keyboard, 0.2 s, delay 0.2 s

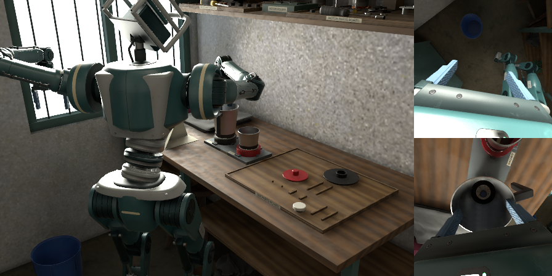R 66 593 1841, 0 100 0, -44 0 -90, 99. L -644 494 1608, -1 100 -1, 100 0 -7, 110. Base. Camera 779, -1 38 93, 100 3 0

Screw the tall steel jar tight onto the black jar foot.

R> d1 e3 x8
